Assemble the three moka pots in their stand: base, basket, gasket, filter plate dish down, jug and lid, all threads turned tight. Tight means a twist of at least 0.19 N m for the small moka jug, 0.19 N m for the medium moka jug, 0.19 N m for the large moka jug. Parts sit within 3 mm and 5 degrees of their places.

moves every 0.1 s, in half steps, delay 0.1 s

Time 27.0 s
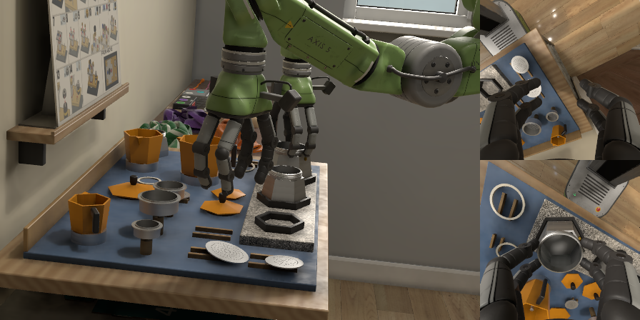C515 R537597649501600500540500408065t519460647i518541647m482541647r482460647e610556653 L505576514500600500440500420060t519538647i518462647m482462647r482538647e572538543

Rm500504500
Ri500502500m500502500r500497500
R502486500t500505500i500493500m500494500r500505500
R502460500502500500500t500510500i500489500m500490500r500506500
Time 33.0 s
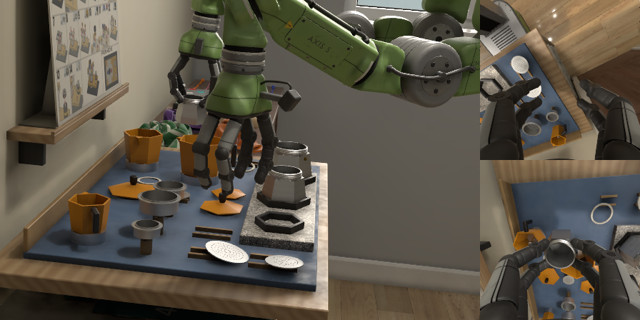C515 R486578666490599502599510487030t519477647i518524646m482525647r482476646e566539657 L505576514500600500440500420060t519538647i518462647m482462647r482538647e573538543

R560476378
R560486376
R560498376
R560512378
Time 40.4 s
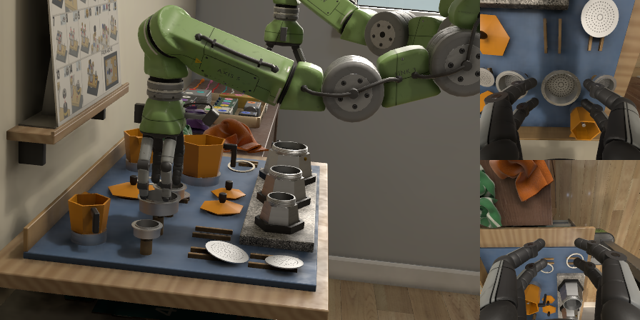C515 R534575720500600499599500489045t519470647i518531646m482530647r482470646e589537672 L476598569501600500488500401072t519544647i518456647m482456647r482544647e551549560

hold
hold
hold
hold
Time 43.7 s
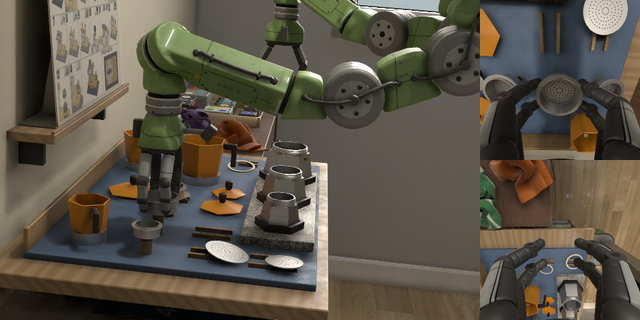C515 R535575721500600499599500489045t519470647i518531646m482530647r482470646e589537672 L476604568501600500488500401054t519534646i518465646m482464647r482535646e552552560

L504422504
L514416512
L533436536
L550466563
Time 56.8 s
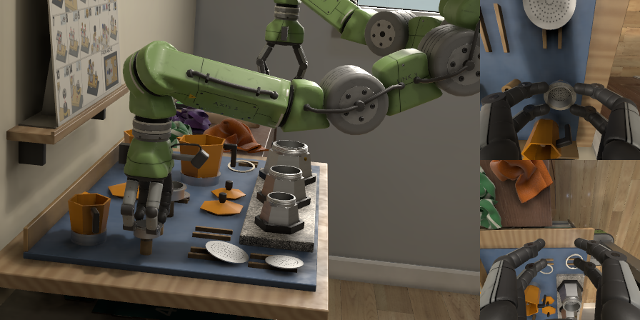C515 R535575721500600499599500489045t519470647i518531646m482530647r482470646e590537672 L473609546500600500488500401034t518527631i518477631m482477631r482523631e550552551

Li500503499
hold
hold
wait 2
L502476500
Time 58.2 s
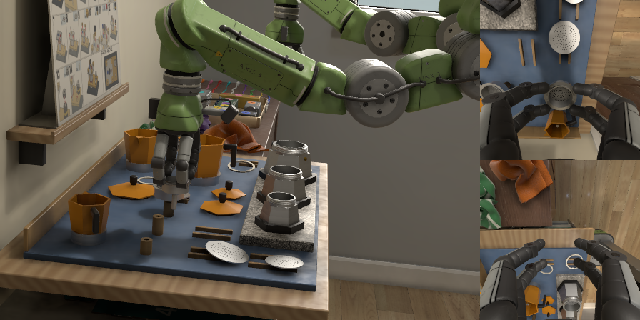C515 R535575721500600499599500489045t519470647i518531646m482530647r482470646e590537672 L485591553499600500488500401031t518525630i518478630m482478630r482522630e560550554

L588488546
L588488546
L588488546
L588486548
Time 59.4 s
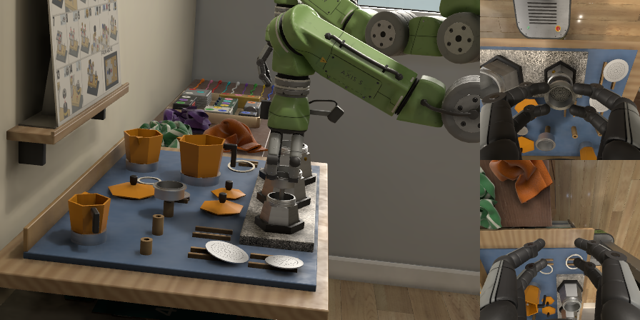C515 R535575721500600499599500489045t519470647i518531646m482530647r482470646e589537672 L528595576500600500488500401031t518525630i518478630m482478630r482522630e599554555

L502508498
hold
hold
hold
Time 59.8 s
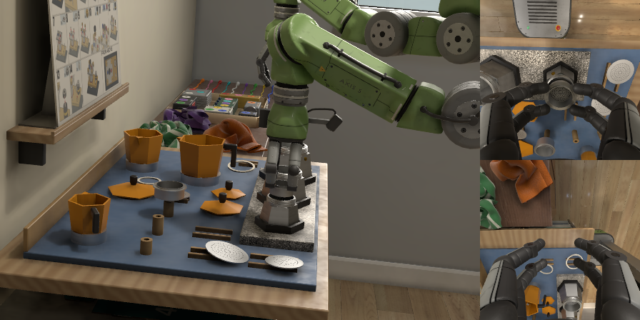C515 R535575721500600499599500489045t519470647i518531646m482530647r482470646e589537672 L528597576500600500488500401031t518525630i518478630m482478630r482522630e599555555

hold
L502502498505500509500
L504504498508500517500
L506504497506498515500
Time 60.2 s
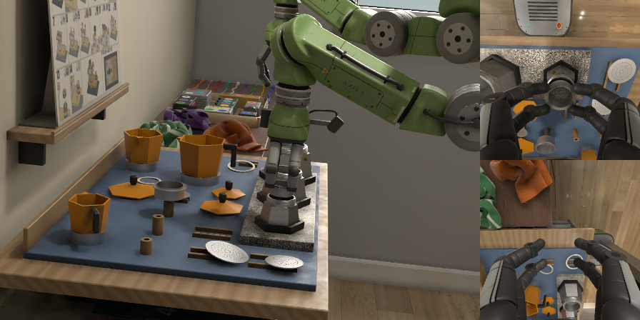C515 R535575721500600499599500489045t519470647i518531646m482530647r482470646e589537672 L528598576496600502487502401031t518525630i518478630m482478630r482522630e600556554

L504504500
L502504500
L500504498
L502502498
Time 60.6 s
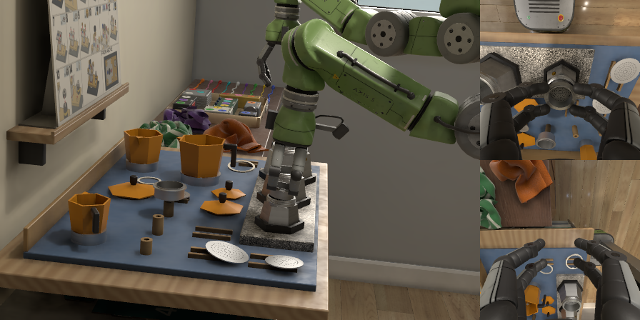C515 R535575721500600499599500489045t519470647i518531646m482530647r482470646e589537672 L528599576491600504488503401031t518525630i518478630m482478630r482522630e604559553

L506502497
L504502498499500494500
L502504498497500488500
L498504500496500486500
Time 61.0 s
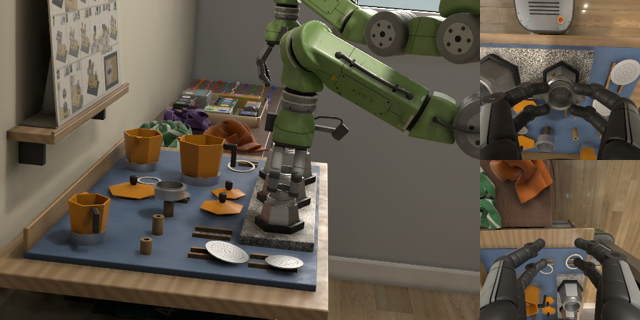C515 R535575721500600499599500489045t519470647i518531646m482530647r482470646e589537672 L528599576494600503488502401031t518525630i518478630m482478630r482522630e604559553

L498506500497500488500
L500508500499500492500
L502510498
L502508498
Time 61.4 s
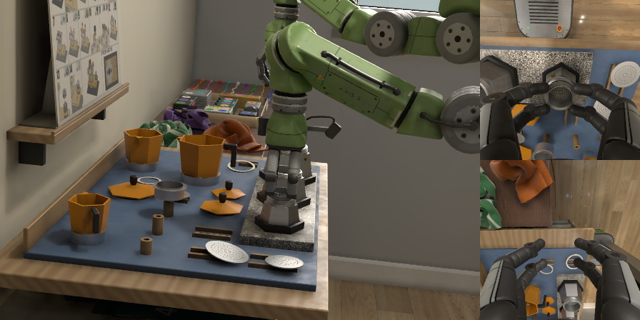C515 R535575721500600499599500489045t519470647i518531646m482530647r482470646e589537672 L528601576501600501488501401031t518525630i518478630m482478630r482522630e599557555

hold
L502502500
L502504500
hold
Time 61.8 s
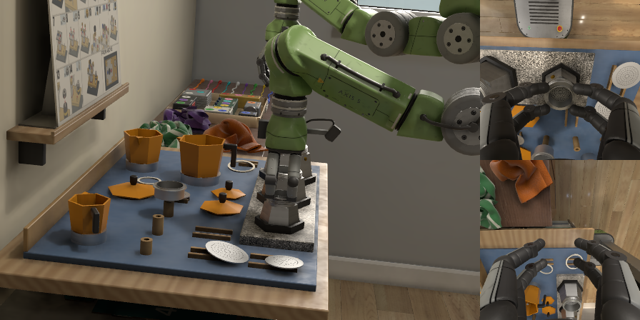C515 R535575721500600499599500489045t519470647i518531646m482530647r482470646e589537672 L528602576501600501488501401031t518525630i518478630m482478630r482522630e599558555

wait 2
L502502498t500501500i500501499m500500499r500499500
Lt500502500i500497500m500497500r500502500
Lt500505501i500494500m500493500r500506501
Lt500505501i500493501m500493501r500508501
L502500498t500505502i500494501r500508502
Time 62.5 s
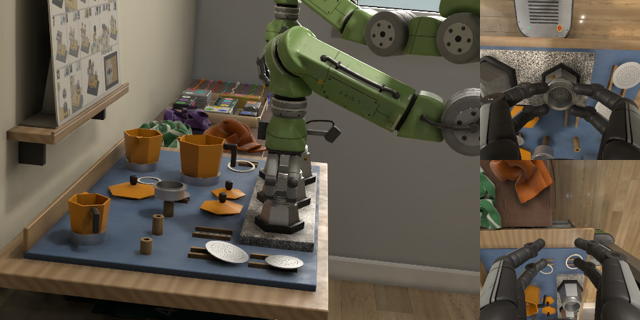C515 R535575721500600499599500489045t519470647i518531646m482530647r482470646e589537672 L528603576501600501488501401035t518526630i518475630m482475630r482523629e599558555

Lt500504502r500507502
Lt500502501r500504501
Lt500500499m500499500r500501500
L502496500t500502501i500496503m500495503r500503503
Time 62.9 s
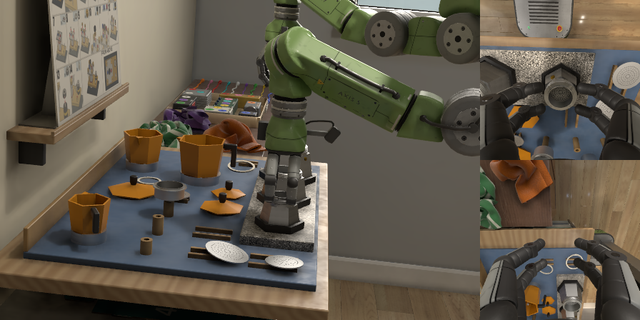C515 R535575721500600499599500489045t519470647i518531646m482530647r482470646e589537672 L528603576501600501488501401045t518531632i518470631m482471630r482531631e599558555

L496480502t500504503i500495505m500494505r500504505
L486466504t500503503
L453468514i500498502
L420480524498500500500
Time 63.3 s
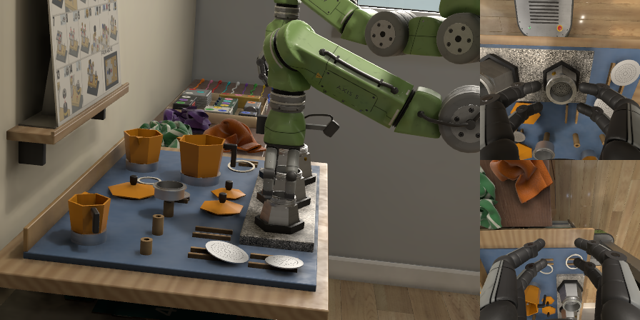C515 R535575721500600499599500489045t519470647i518531646m482530647r482470646e589537672 L527599577501600501488502401053t518534634i518465635m482465635r482536635e598557555

L397488532
L391492535
L389492535
L389490535500500504500
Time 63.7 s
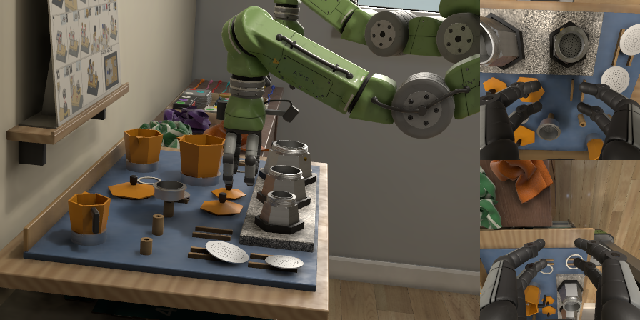C515 R535575721500600500599500489045t519470647i518531646m482530647r482470646e589537672 L507596583502600500488500401053t518534634i518465636m482464635r482536636e578554561

L397494532
L407498529
L428514523
L452526516
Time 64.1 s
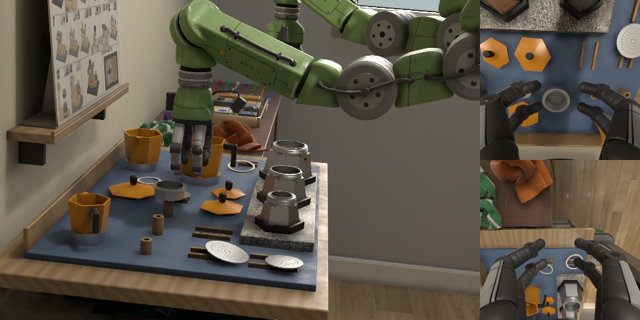C515 R535575721500600500599500489045t519470647i518531646m482530647r482470646e590537672 L486596590502600500488500401054t518534634i518465636m482464635r482536636e557549568

L477532507
L494524501
L502514500
L502506498
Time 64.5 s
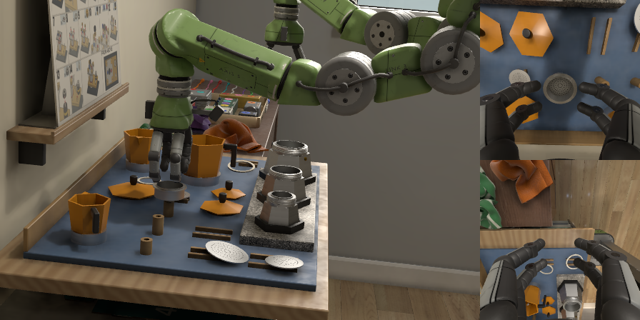C515 R535575721500600499599500489045t519470647i518531646m482530647r482470646e590537672 L479601592501600500488500401054t518534634i518465636m482464635r482536636e551549569

hold
hold
hold
L502512500
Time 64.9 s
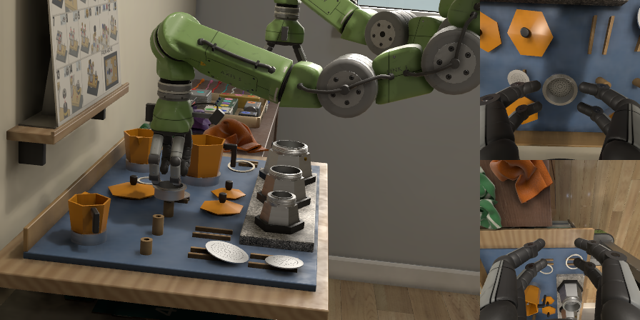C515 R535575721500600499599500489045t519470647i518531646m482530647r482470646e590537672 L479602592500600500488500401054t518534634i518465636m482464635r482536636e552550569

L504522498
L504524498498502500500
L502518498
L502510500
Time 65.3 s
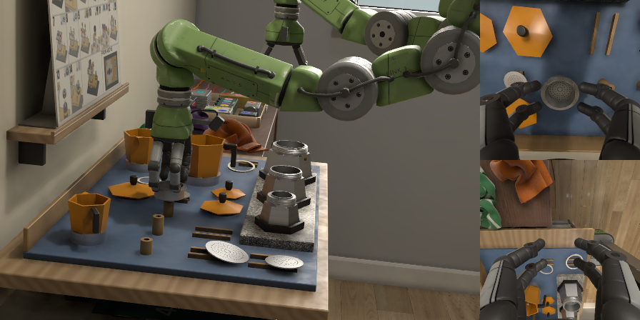C515 R535575721500600499599500489045t519470647i518531646m482530647r482470646e590537672 L479606592500600500488500401054t518534634i518465636m482464635r482536636e552551569

hold
L502500498
hold
Lt500499499i500503496m500503496r500497496
Lt500494496i500505495m500505495r500495494
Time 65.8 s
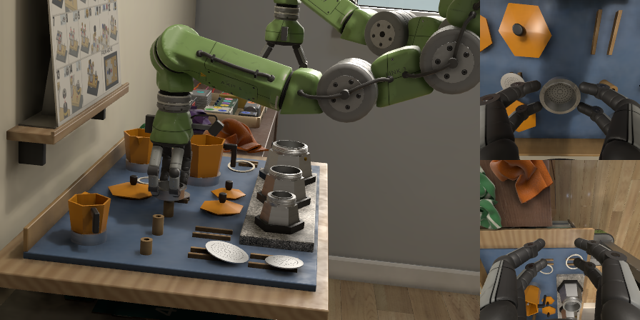C515 R535575721500600499599500489045t519470647i518531646m482530647r482470646e590537672 L479607592500600499488499401053t518534634i518465635m482464635r482536636e552552569

Lt500495497m500505496r500495496
Lt500499499i500499500m500499500r500496498
Lt500502502i500502500m500503500r500498500
Lt500501502i500504499
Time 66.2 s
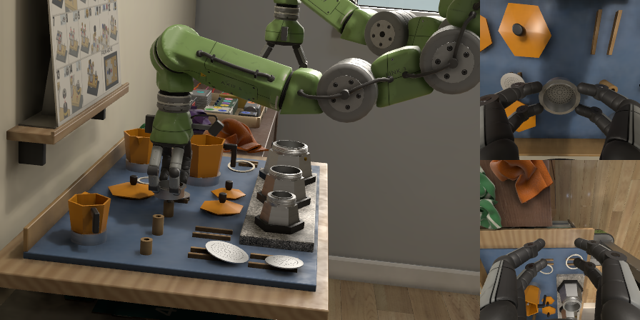C515 R535575721500600499599500489045t519470647i518531646m482530647r482470646e590537672 L479607592500600499488499401048t518532632i518467632m482467632r482531631e552552569

Li500504499r500498500
hold
Lt500499500i500502500
hold
Li500501500
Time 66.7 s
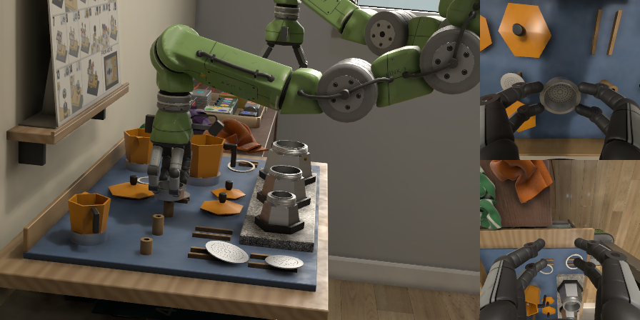C515 R535575721500600499599500489045t519470647i518531646m482530647r482470646e590537672 L479607592500600499488499401048t518533634i518469632m482469632r482532632e552552569

L502494498
L502476498
L502452498
L504428500
L512418503
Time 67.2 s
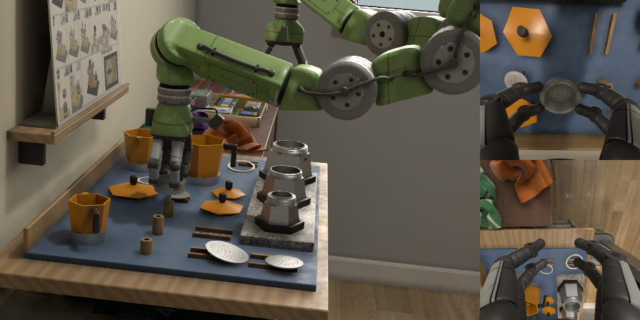C515 R535575721500600499599500489045t519470647i518531646m482530647r482470646e590537672 L478603592500600499487499401048t518533634i518469632m482469632r482532632e552550569

L540432513t500498498i500503498m500503498r500498498
L571458522t500498497i500504498m500503498r500497498
Re498502500 L586476526i500503500m500503500r500497500e560500499
L558486517t500497499i500505501m500505501r500496501
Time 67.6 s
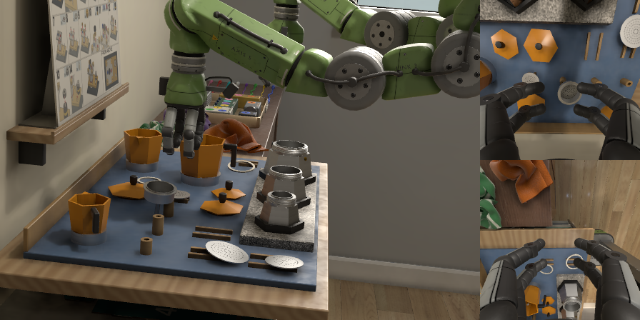C515 R535575721500600499599500489045t519470647i518531646m482530647r482470646e590537672 L486589595500600500488500401043t518531632i518471630m482472630r482529630e557547570

L523496507t500495500r500496501
Lt500494500i500505500m500505500r500495500
Li500506500m500506500r500495500
Lt500497500i500506500m500506500r500495500
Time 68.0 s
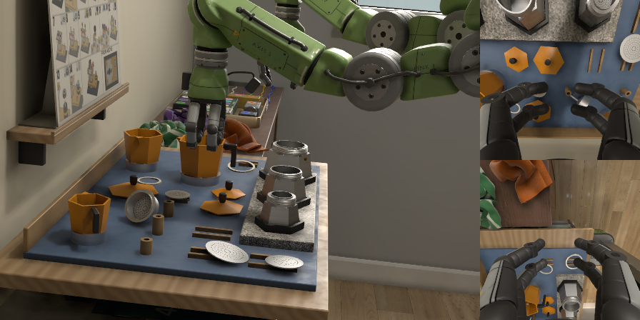C515 R535575721500600499599500489045t519470647i518531646m482530647r482470646e589537672 L493588597500600499488499401033t518526631i518476631m482477631r482524631e562546570

Lt500497500i500505500m500505500r500495500
Lt500496500i500506500m500506500r500495500
Lt500496500i500506500m500506500r500495500
Lt500496500i500506500m500505500r500495500
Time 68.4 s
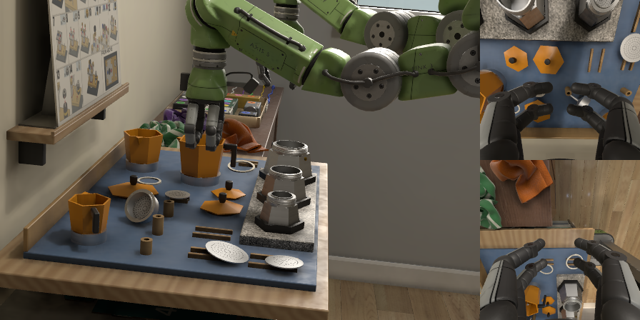C515 R535575721500600499599500489045t519470647i518531646m482530647r482470646e589537672 L493588597500600499488499401023t518522631i518483631m482483631r482518631e562546570

Lt500496500i500506500m500506500r500495500
Lt500495500i500506500m500506500r500495500
Lt500495500i500506500m500506500r500495500
Lt500495500i500506500m500506500r500495500
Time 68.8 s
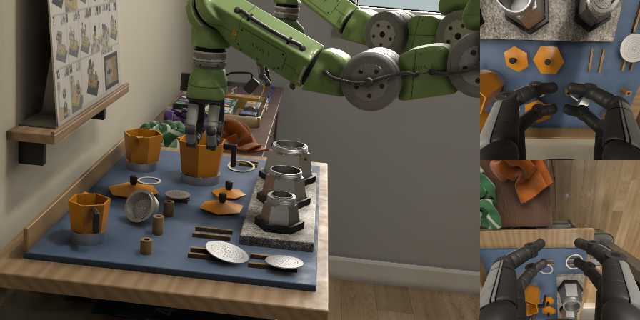C515 R535575721500600499599500489045t519470647i518531646m482530647r482470646e589537672 L493588597500600499488499401010t518516631i518490631m482490631r482512631e562546570

Lt500495499i500504499r500495499
Lt500497500i500502500m500502500r500497500
Lt500508508i500491508m500491508r500508509
Lt500529517i500466518m500467517r500531518
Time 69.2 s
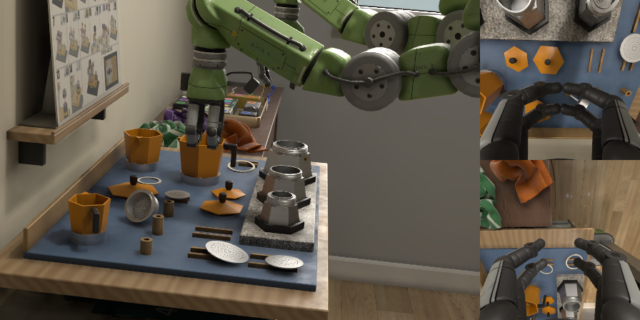C515 R535575721500600499599500489045t519470647i518531646m482530647r482470646e589537672 L493588597500600499488499401000t518511631i518495631m482494632r482508631e562546570

Lt500552516i500443516m500444516r500554516
Lt500550507i500444507m500444507r500554506
R502498498 Lt500531499i500465498m500465498r500534498
Lt500514497i500482496m500482496r500518496
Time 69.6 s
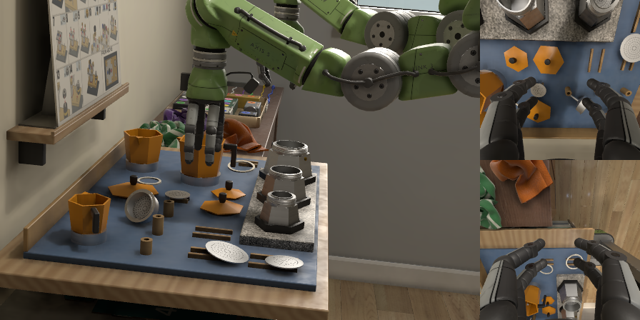C515 R535575721500600499599500489045t519470647i518531646m482530647r482470646e589537672 L493588597500600499488499401099t518559650i518444650m482444651r482556650e562546570

Lt500506498
Lt500502500r500504499
Lt500501500
L502498498t500498500i500502500m500501500r500498500
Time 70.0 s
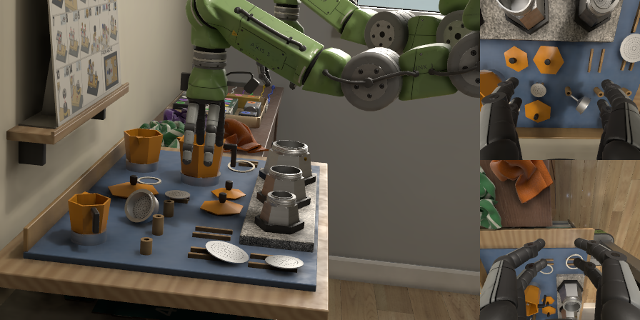C515 R535575721500600499599500489045t519470647i518531646m482530647r482470646e589537672 L493588597500600499488499401126t518574647i518427647m482426647r482574647e562546570

L497482494500508500500t500488500i500508500m500507500r500493500
L493462491502520500500i500512500m500512500r500488500
L475468479504550500500t500490500i500511500m500511500r500489500
L460492467504584500500t500494499i500511499m500510499r500489499
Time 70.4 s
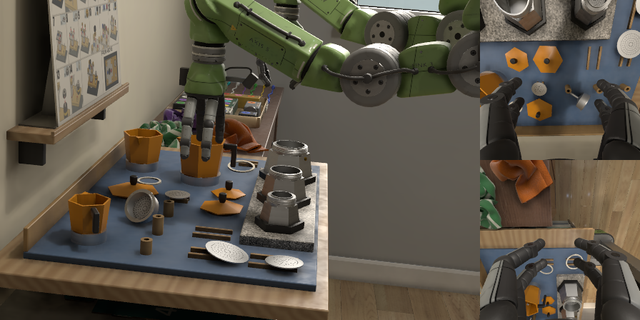C515 R535575721500600499599500489045t519470647i518531646m482530647r482470646e589537672 L492584597500600500481500402113t518563647i518434647m482433647r482566647e561544570

L451514458506604499500t500495500i500511500m500510500r500489500
L449524458508608499500t500496500i500512500m500511500r500489500
L446530456508608501500t500495500i500511500m500512500r500488500
L447530458508608503500t500493500i500505500m500509500r500495500
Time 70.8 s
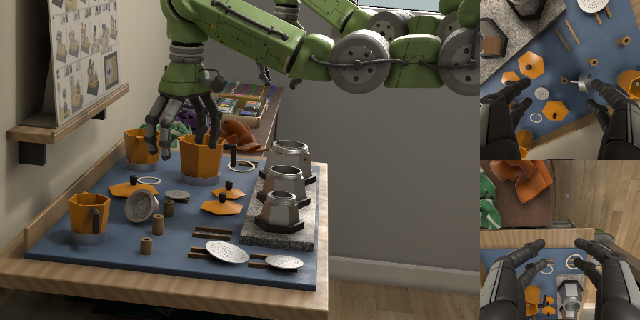C515 R535575721500600499599500489045t519470647i518531646m482530647r482470646e589537672 L482586589503600503424504435092t518556647i518448647m482447647r482552647e554539567

L449530458509608505500t500492500i500504500m500504500r500495500
L449530458509608507500t500491500m500503500
L453532461511602507500t500501500i500506500m500505500r500494500
L458536465509594507500t500502500i500501500m500501500r500499500
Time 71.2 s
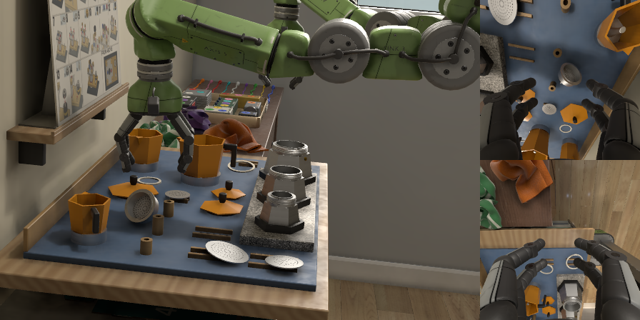C515 R535575721500600499599500489045t519470647i518531646m482530647r482470646e589537672 L471592581505600507400505507076t518547647i518455647m482455647r482545647e544535564

L471534475507562507500t500498500
L488528487503528506500i500504500m500504500r500496500
L500518496t500499500i500499500m500499500r500501500
L504508500t500498500m500499500
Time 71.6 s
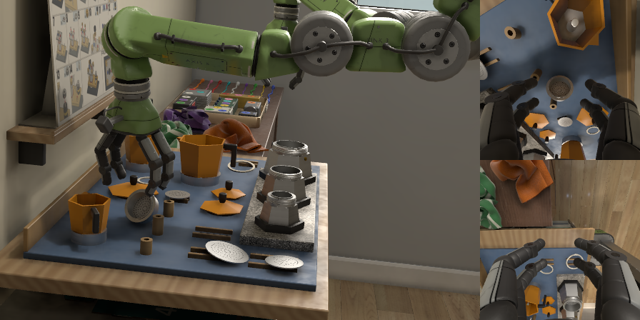C515 R534575721500600500599500489045t519470647i518531646m482530647r482470646e590537672 L464599576506599509414500551072t518546647i518457647m482457647r482543647e538533561

hold
L502500500500500500500
hold
hold
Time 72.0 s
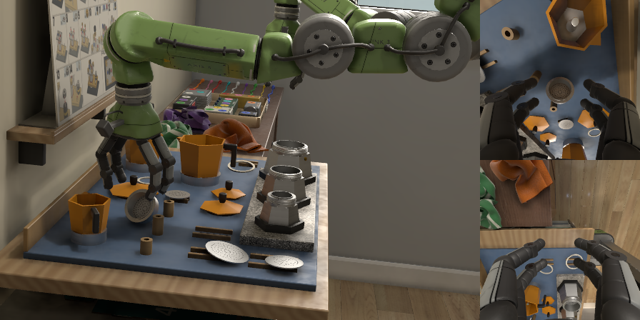C515 R535575721500600499599500489045t519470647i518531646m482530647r482470646e590537672 L465601576505599509414500552072t518544647i518456647m482456647r482544647e538533562

hold
hold
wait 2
Li500503500
hold
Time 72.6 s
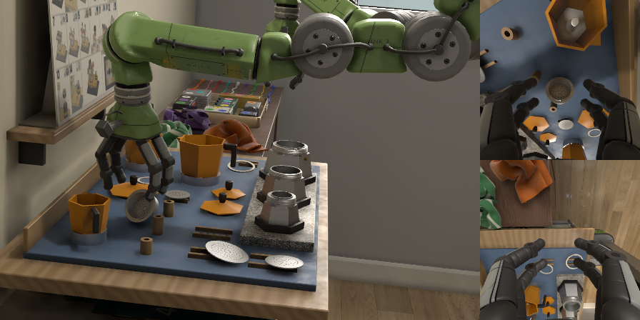C515 R535575721500600499599500489045t519470647i518531646m482530647r482470646e590537672 L465601576506599509414500552071t518544647i518456647m482456647r482544647e538533562

Li500503500
Li500503500
Li500503500
Li500503500
Li500503500
hold
Li500502500
Li500502500
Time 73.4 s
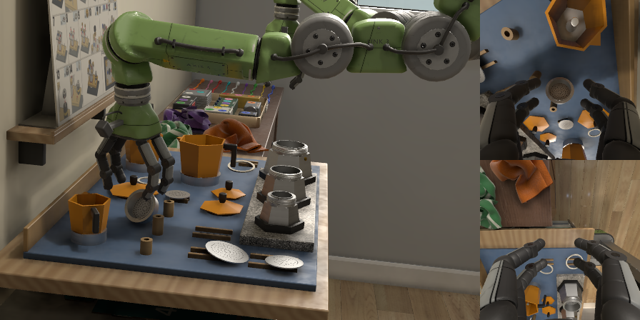C515 R535575721500600499599500489045t519470647i518531646m482530647r482470646e589537672 L464601576506599509414500552065t518544647i518463647m482456647r482544647e538533562

Li500502500
Li500502500
Li500503500
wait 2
Li500502501
hold
Li500502500
Li500503500
hold
Li500503500
Li500503500
